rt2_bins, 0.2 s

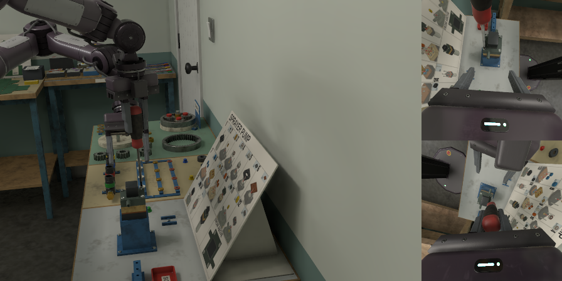R 482 79 300, 0 0 -100, 89 46 0, 29. L 453 159 188, 3 -57 -82, -100 -6 1, 78. Base. Camera 539 -1042 646, 10 94 -33, 99 -11 -3

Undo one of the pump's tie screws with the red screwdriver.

0 128 128 128 128 129 216 255 128 128 128 128 128 128 73 128 128 128
